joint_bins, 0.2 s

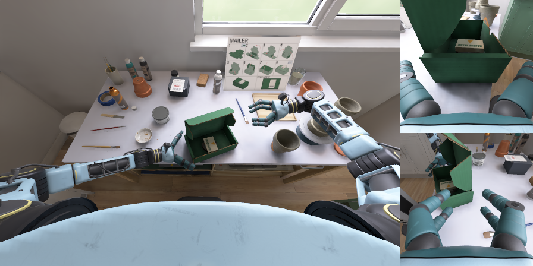R joints 40 52 -46 66 131 -82 -9, 501 -241 909, 0 91 -41, 100 1 0, 55, tips 19 -36 131, 19 35 131, -19 36 131, -19 -35 131. L joints 28 55 -82 99 9 22 118, 381 57 791, 34 -90 -28, -93 -36 0, 112, tips 19 95 113, 19 -92 114, -19 -94 113, -19 94 113. Torso joints 711. Base. Head 1 60. Camera 120 0 1395, 50 1 -86, 1 -100 0

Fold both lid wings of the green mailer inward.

128 128 128 128 128 128 128 126 128 128 128 128 128 128 128 128 128 128 128 128 128 125 128 127 128 127 128 255 128 128 128 128 128 128 128 128 128 128 128 128 128 128 128 128 128 128
